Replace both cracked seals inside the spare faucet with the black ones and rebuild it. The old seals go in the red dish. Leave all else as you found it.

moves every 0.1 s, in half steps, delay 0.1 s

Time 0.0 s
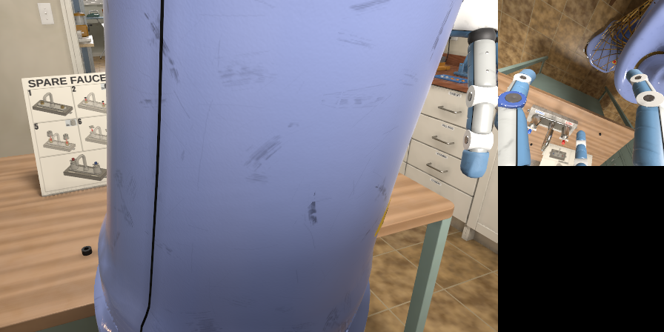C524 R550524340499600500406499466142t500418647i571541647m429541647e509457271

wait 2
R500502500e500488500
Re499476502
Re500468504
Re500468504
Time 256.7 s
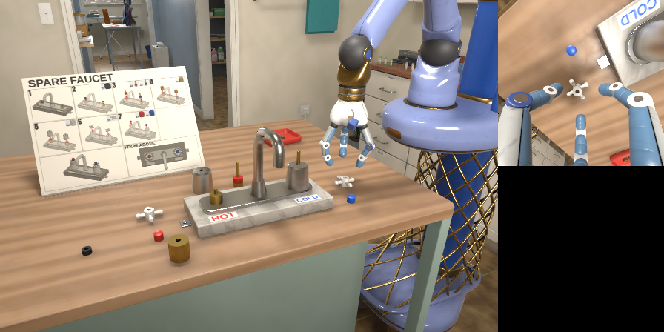C524 R562588467500600500426500567062t500461647i533519646m467519647e610470502

R505532503500528500500
R502518501500526500500
R500508500500518500500
hold
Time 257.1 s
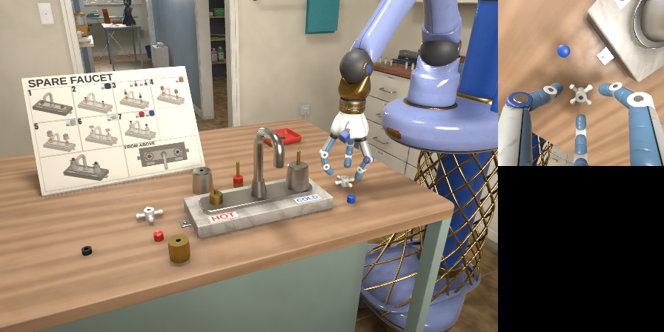C524 R563593467500600500439500580062t500461647i533519646m467519647e610473499

hold
hold
hold
R500512500t500502500i499499500m502499500
R502524501t500506499i494496499m507496499
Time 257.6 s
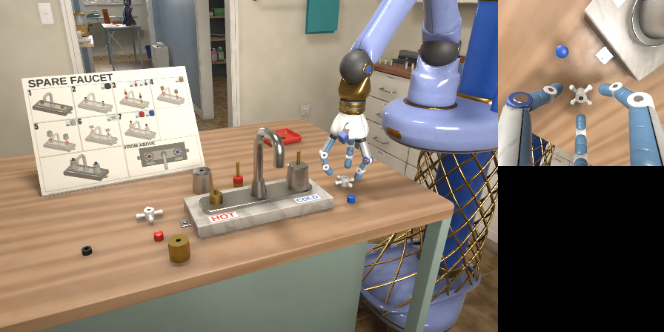C524 R563594467500600500440500580061t500461647i533519646m467519647e610473499

R500530500497498501500t500502500i499499500m502499500
R500530500t500501500i499500500
R500524500
R503516499500498500500
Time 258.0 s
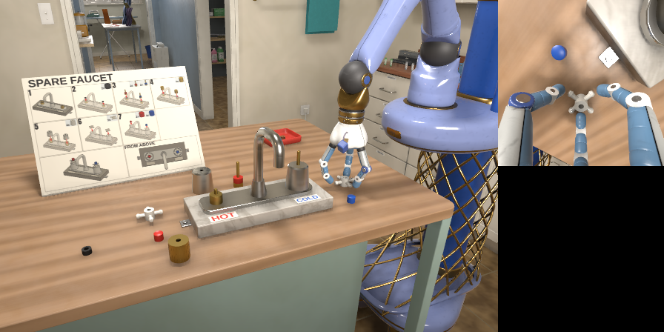C524 R563600467500600499439501579056t500464647i531518646m469518647e608476497

hold
hold
hold
Rt500506500i496497500m505497500
hold
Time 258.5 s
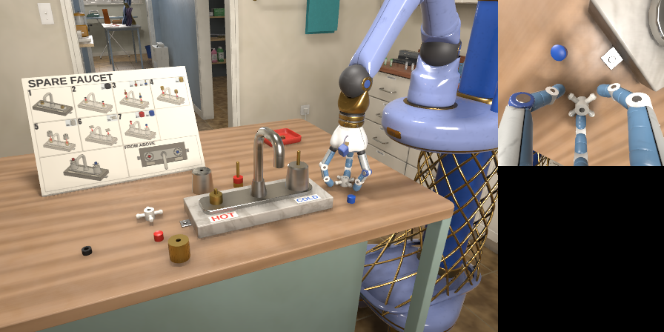C524 R563601467500600499438501579055t500465647i531518646m469517647e607477497

hold
Rt500506500i496498500m505497500
Rt500505500i496498500m505497500
Rt500505500
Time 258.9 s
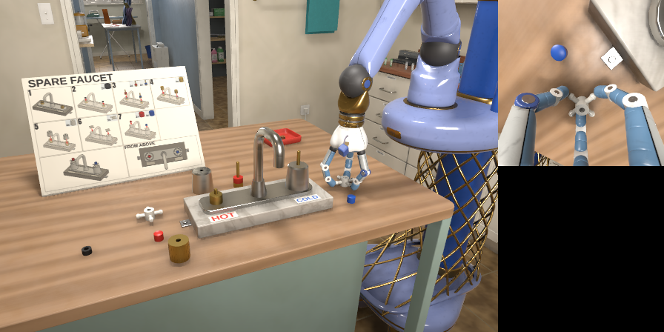C524 R563601467500600499438501579042t500472647i526515646m475514647e607477497

Rt500502499i499499500m502499499
Rt500505498i495497498m507496497
Rt500508496i490494496m511494495
Rt500509497i488494496m512493495
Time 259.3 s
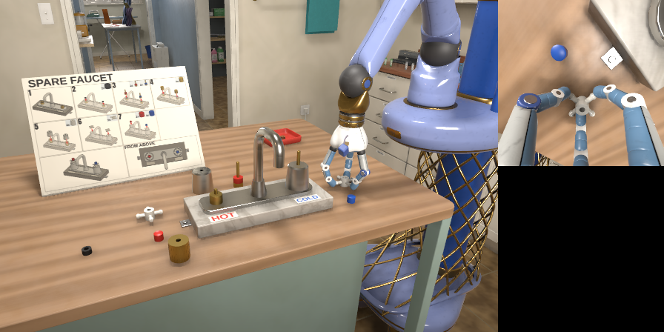C524 R563601467500600499438501579040t500473646i526514646m476514647e607477497

hold
hold
R500488500
R500474500
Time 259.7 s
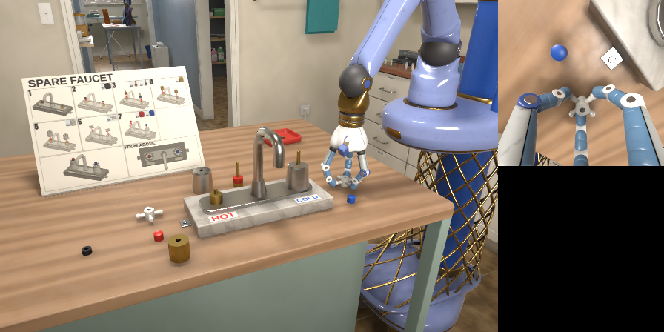C524 R563600467500600499438501579039t500474646i525514646m476514646e608476497

R498460499
R495448497
R488434493
R479424489
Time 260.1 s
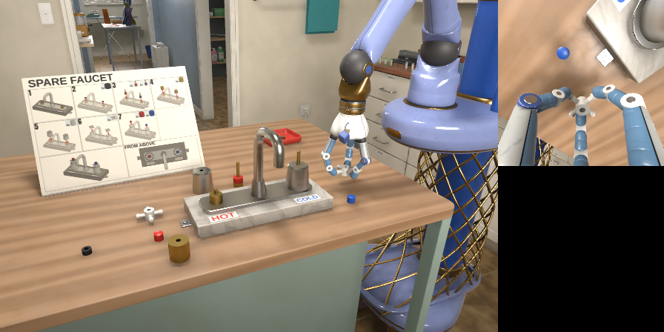C524 R562589466500600499438501579039t500474646i525514646m476514646e611471500

R467420480
R457422475
R448428470502502501500
R441434466
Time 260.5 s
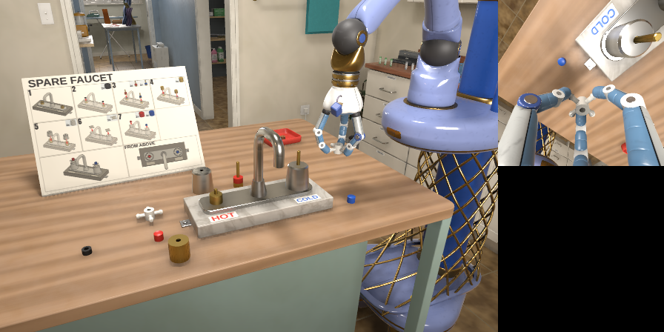C524 R553573461500600499439500579039t500474646i525514646m476514646e611470502

R437442462
R433452460
R433464460
R438476463
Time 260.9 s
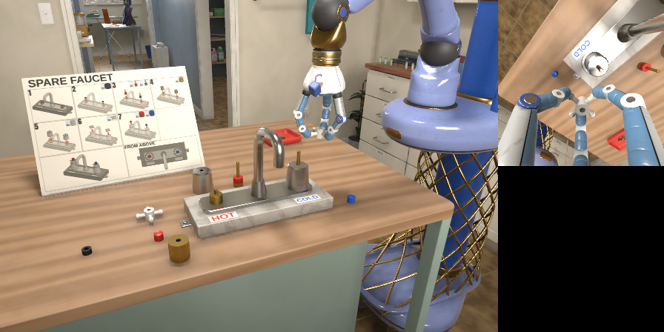C524 R540562452500600500439500579039t500474646i525514646m476514646e603478498

R449490468
R459502476
R474508484i489496496
R489510492
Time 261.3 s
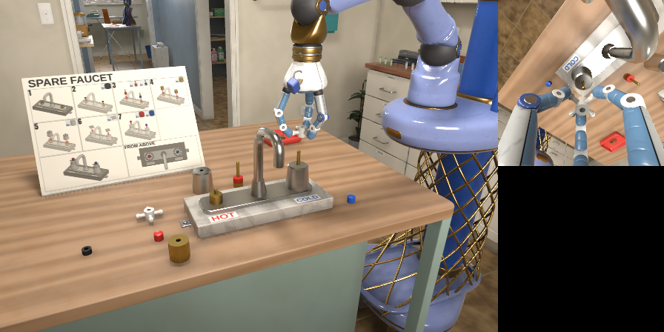C524 R531561447500600500439500579039t500474646i525514646m476514646e596489495

R498506499
hold
R500500500
hold
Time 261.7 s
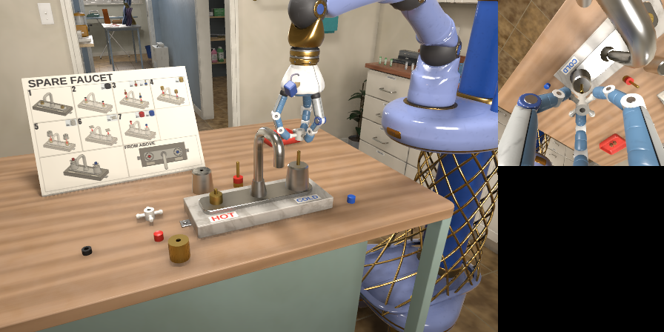C524 R530562447500600500439500579039t500474646i525515646m476514646e595490495

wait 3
R498514499
R498528499
R499530497500502500500
R501522498
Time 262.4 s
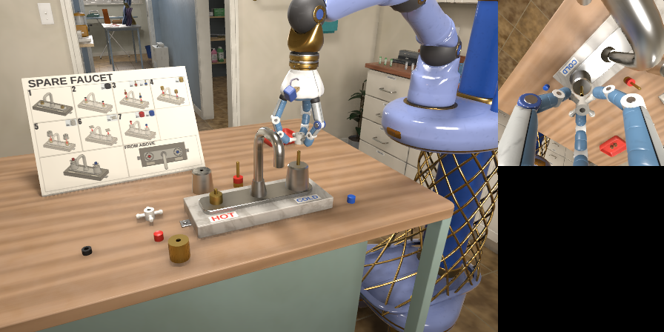C524 R530566447500600500439500579039t500474646i525515646m476514646e595492495

R500510500
hold
hold
R500500500
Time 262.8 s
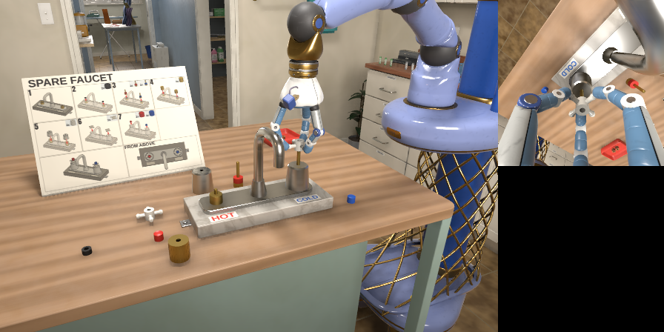C524 R530568446500600500440500580039t500474646i525515646m476514646e595492494

R500502500
R500504500
R500508500m512495496
R500510500
R500510500
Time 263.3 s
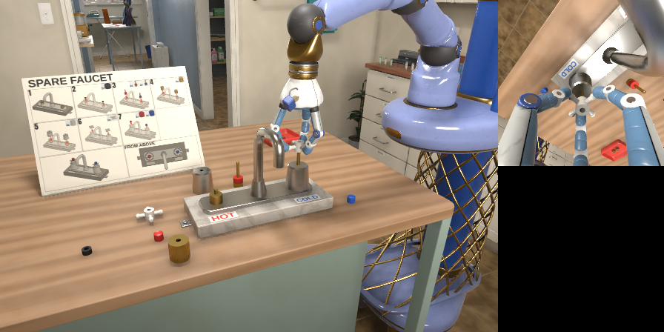C524 R530570446500600500440500580039t500474646i525515646m476514646e595493494

R500510500
R500510500
R500510500i488495495m512494495
R500510500
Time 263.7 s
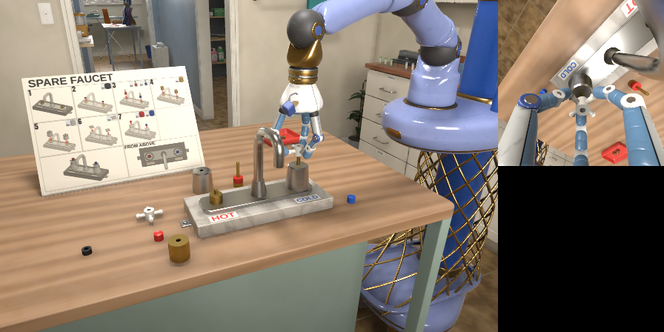C524 R530572446500600500440500580039t500474646i525515646m476514647e594493494

R500510500
R499510502
R499512502
R500512500
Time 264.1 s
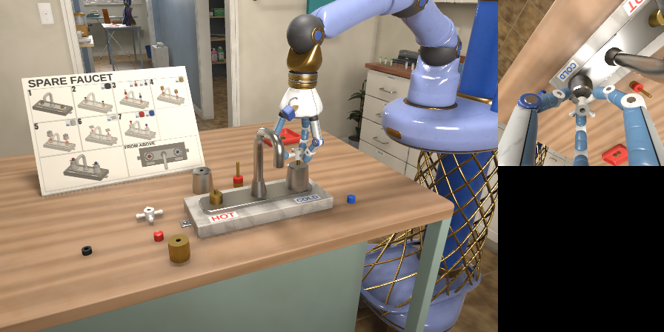C524 R530574446500600500440500580039t500474646i524515646m476514646e594494494

R500510500
R500510500
R500510500
R500510500
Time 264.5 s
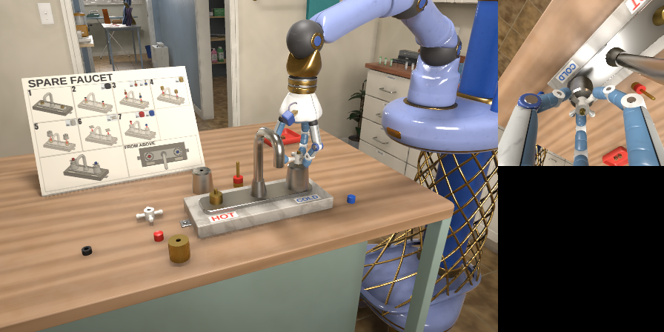C524 R530577446500600500440500580039t500474646i524515646m476514646e594495493

R500510500
hold
R500498500
hold
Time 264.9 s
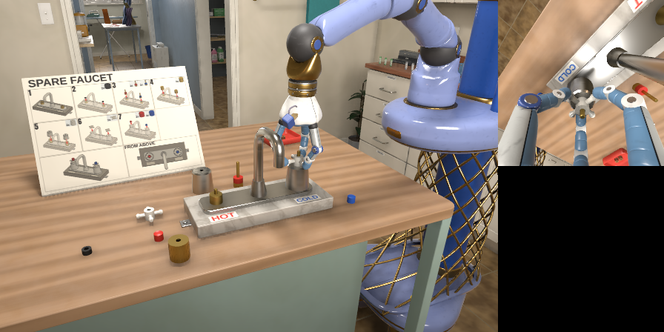C524 R530578446500600500440500580039t500474646i524515646m476514646e594495493

hold
hold
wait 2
R500500500500498500500t500505498i492497497m509496497
Rt500501499i498499499m503499499
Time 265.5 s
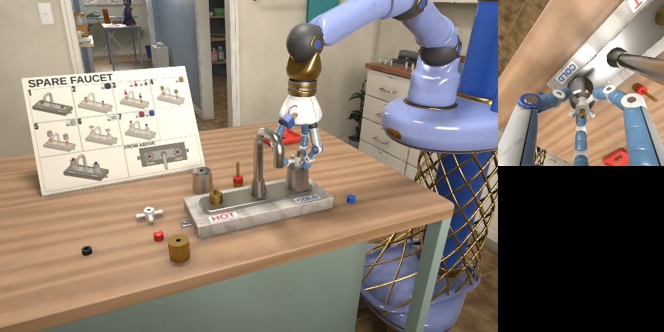C524 R530578446500600500440500580039t500474646i524515646m476514646e594495493

Rt500499500i501500500m499500500
R500498500t500499500i501500500m499501500
R500486500500502500500t500498500i501501500m499501500
R499472502t500498500i502501500m498501500
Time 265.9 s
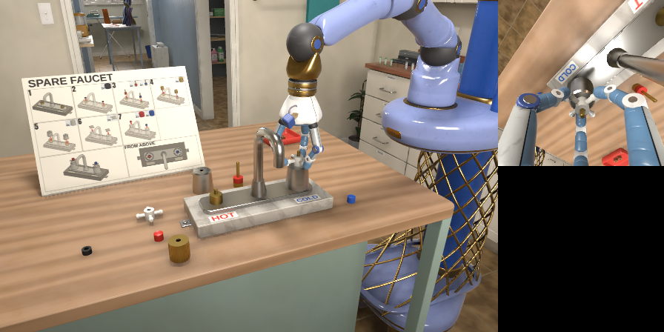C524 R530577446500600500439500580043t500473646i526515646m474515646e594495493

R501456503t500492500i506503500m495503500
R503448499500498500500t500492500m495503500
R514456482500488500500i503502501
R530472469500476500500i501501501
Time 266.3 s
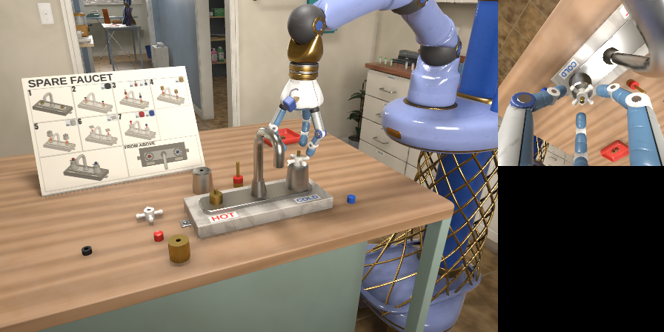C524 R531567445499600499437500578055t500465646i531518646m469518647e595492494

R554494467502470501500
R576512477502470501500
R587530490500470500500
R588546501501470498500
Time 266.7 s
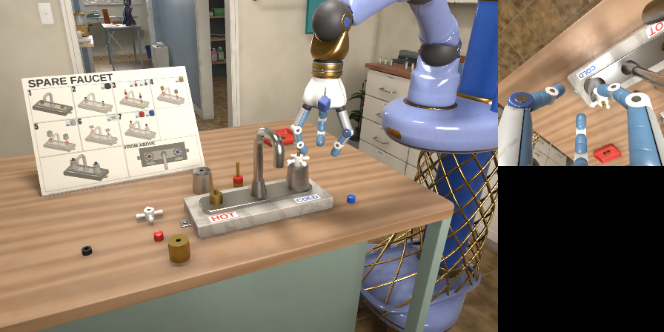C524 R546569440499600500421499562057t500464646i531519647m469518647e604484493

R579560513501470498500
R569568519500470500500
R552570525500470500500
R536568526501470498500
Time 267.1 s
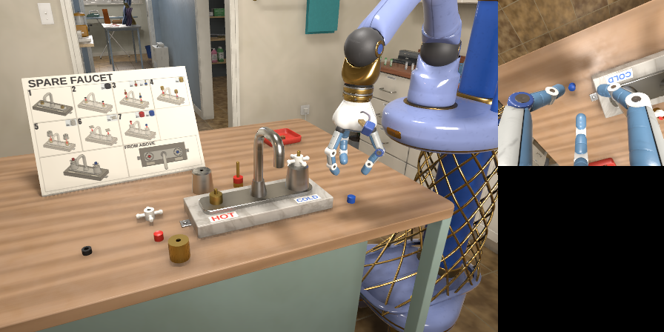C524 R560583444499600500409499542057t500464646i531519647m468518647e610478493

R521560525501470498500
R510548519500470500500
R504530514500470500500
R501516507500474500500
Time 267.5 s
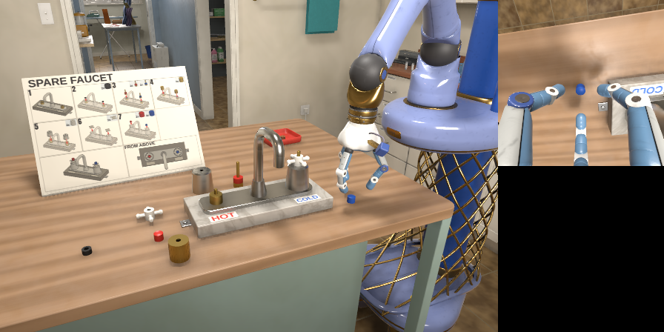C524 R563594448499600500402499521057t500464646i531519647m468518647e607480494

R500508504500484500500
hold
hold
hold
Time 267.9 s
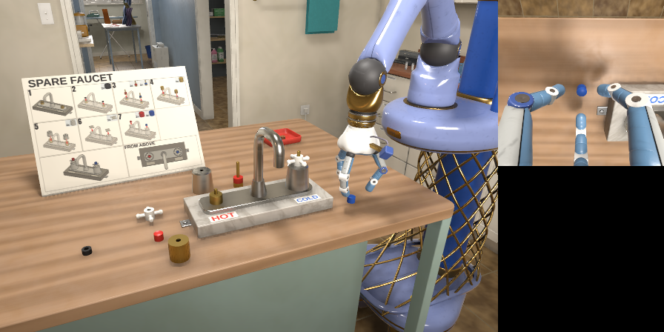C524 R564595448499600500401499514057t500464646i531519647m468518647e607480494

hold
R500514500t500505500i495497500m505497500
R499528497t500510500i490494500m510494500
R499532497501500498500t500511500i489493500m510494500
R501524498t500501500i498498499m502499499
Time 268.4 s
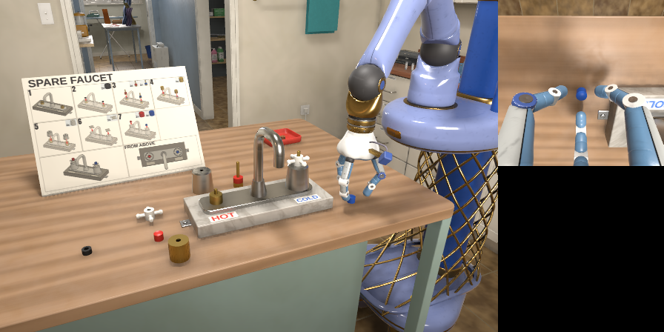C524 R563599448500600500401500514040t500472646i524514647m476514647e605483492

R500512500t500504499i494496498m506496498
R500502500t500504500i497498500m503498500
R500500500t500503499i496498499m503498499
Rt500504499i494496498m505497498
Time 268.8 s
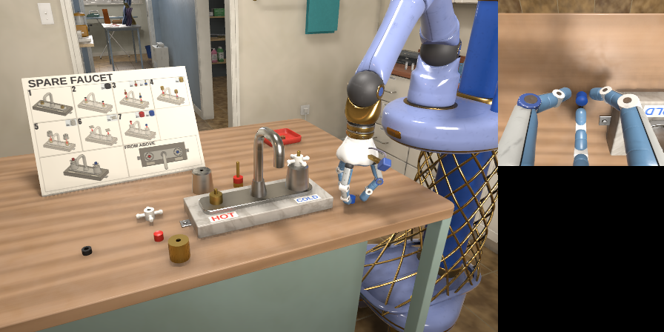C524 R564601448500600500401500514030t500476646i520511646m480512646e605484492

Rt500499500i501500500m499501500
R500502500t500502500i497499499m502499500
R500504500t500499501i502502502m498501502
R500506500i500500501m500500501
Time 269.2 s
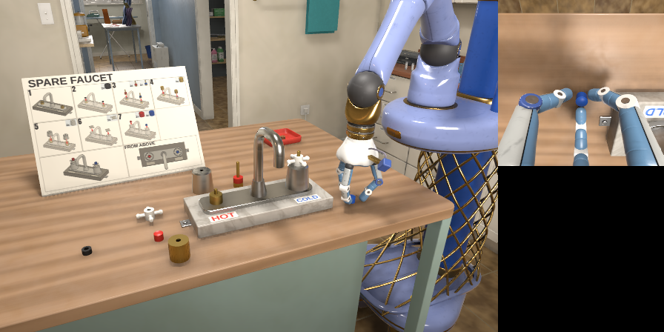C524 R564602448500600500401500514027t500477646i517510645m481511645e605484492

R500506500t500503499i496497499m504498499
R499508502t500499500i500499500m501500500
R499508502t500503499i496498498m504498498
R500500500t500505498i494497497m507496497
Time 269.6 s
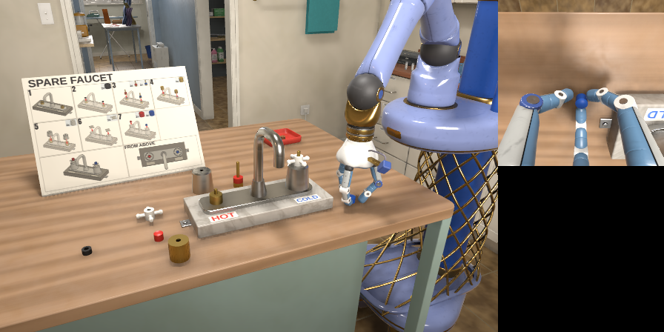C524 R564603448500600500401500514024t500478645i516509645m483510645e604485491

Rt500507498i493496496m508495496
hold
Ri495498498m504498498
Rm504498499
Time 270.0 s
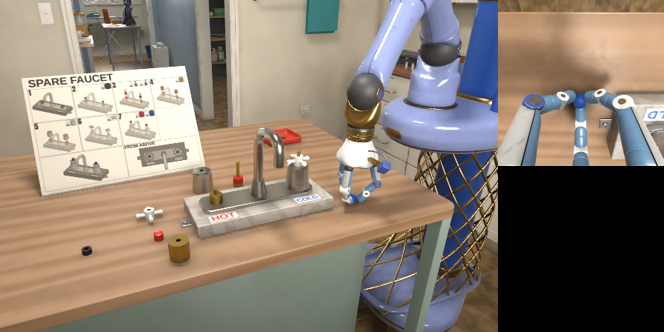C524 R564603448500600500401500514015t500482644i513507643m487507643e604485491

hold
R499498502t500500501i499500501m501500501
Rt500502500i497499499m503499499
Ri496498498m504498498
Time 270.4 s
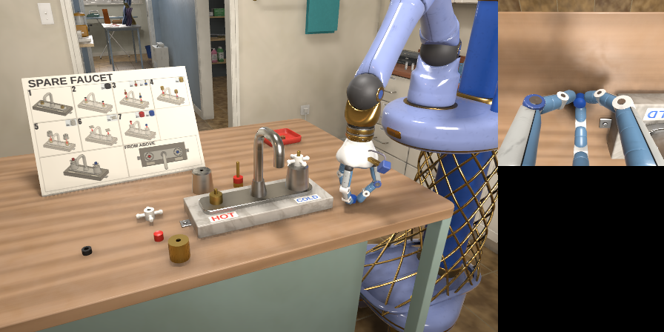C524 R563602448500600500401500514016t500482645i513507644m486508644e604485492

Rt500504498i494497497m506497497
Rt500504499i494497498
hold
hold
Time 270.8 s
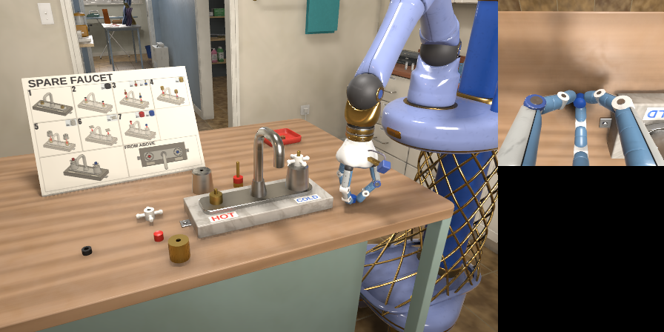C524 R563602448500600500401500514014t500483645i512507644m487507644e604485492

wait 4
Rt500504498
hold
Ri494498497m506498498
hold
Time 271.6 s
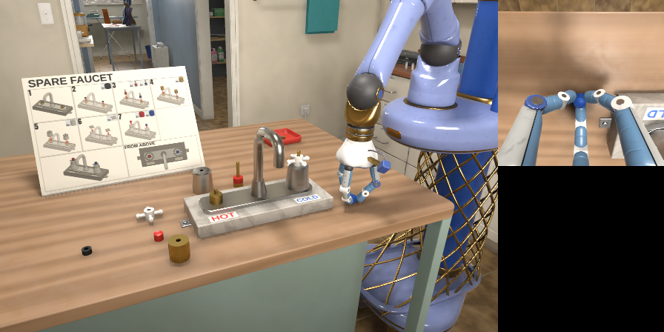C524 R563602448500600500401500514014t500483645i512507645m487507644e604485492

hold
Rt500506497i491496495m509495495
Ri490495495m510495495
hold
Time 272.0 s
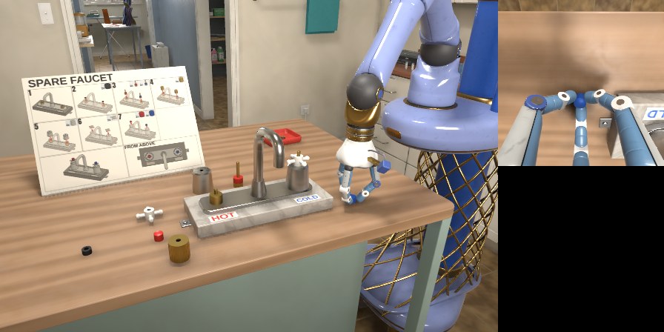C524 R563602448500600500401500514014t500484645i512507644m487508644e604485492

hold
hold
R500488500
R500474500
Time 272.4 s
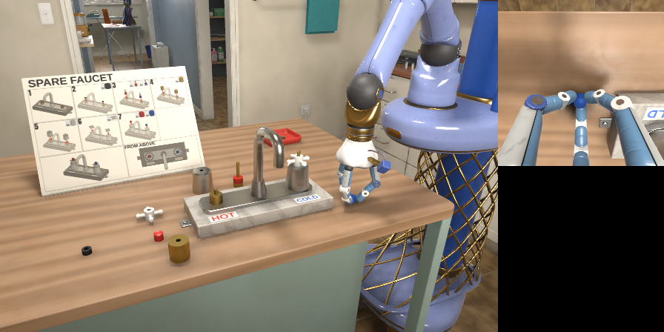C524 R563602448500600500401500514014t500484644i511507644m487508644e605484492

R499458502
R495442502
R486426501
R473414499
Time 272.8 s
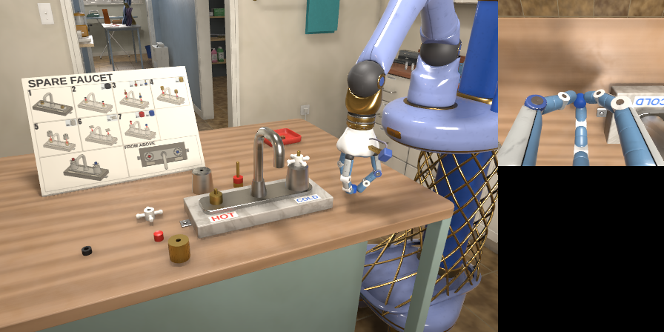C524 R563592448500600500401500514014t500484644i511507644m487508644e607478495

R459410501
R444412502
R433420503
R424428503
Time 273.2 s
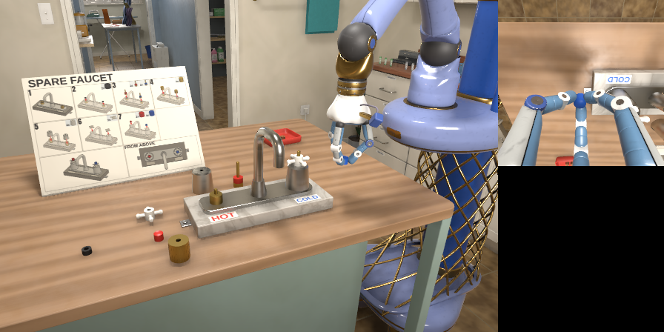C524 R553573448500600500401500514014t500484644i511507644m487508644e605476500

R422444502
R424460503
R433478503
R447494501
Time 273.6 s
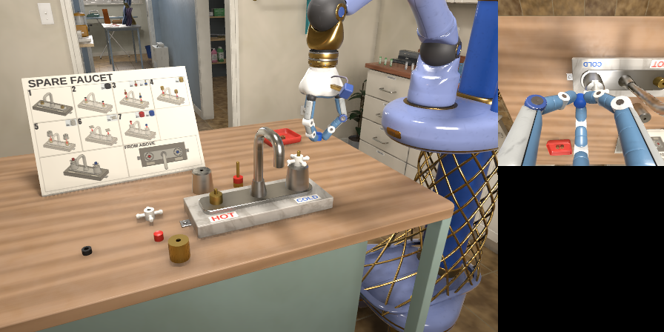C524 R537562449500600500401500514014t500484644i511507644m487508644e596484500

R468508501
R484512500
R496508500
hold
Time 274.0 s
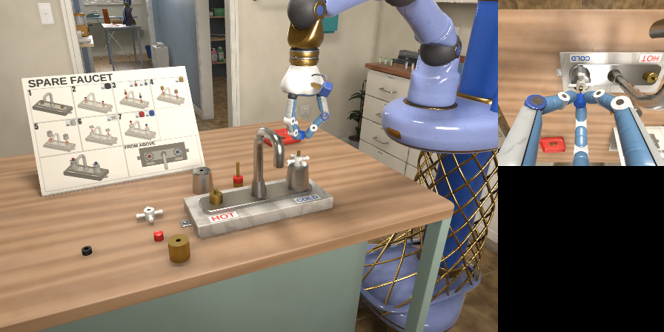C524 R531563449501600500401501514014t500484644i511507644m487508644e593488499

Ri490496495m510495495
hold
hold
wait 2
R500514500
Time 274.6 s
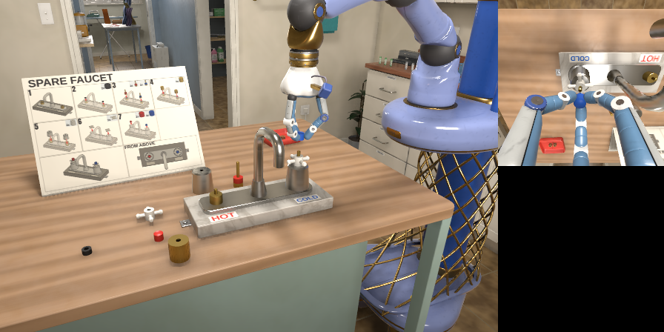C524 R531563449500600500401500514014t500484644i511507644m487508644e593488499

R500528500
R500530500
R501522503
hold
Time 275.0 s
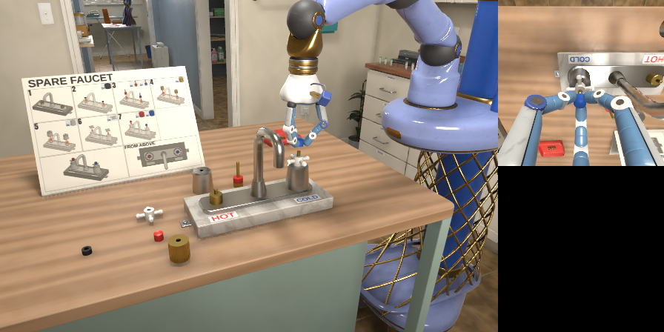C524 R531568449500600500401500514014t500484644i511507644m487508644e593489499

R500502500
hold
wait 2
R500502500
R500506500
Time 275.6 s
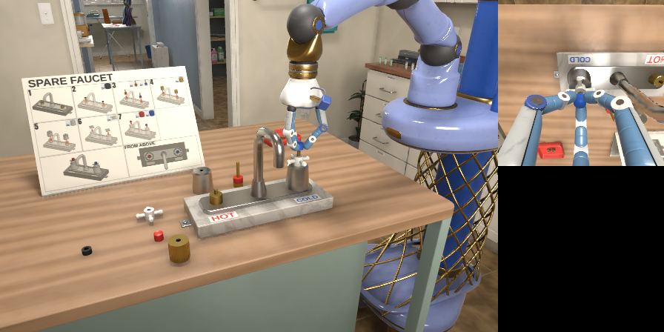C524 R531569449500600500401500514014t500484644i511507644m487508644e593490498

R500508500i489497495
R500508500
R500508500
R500508500
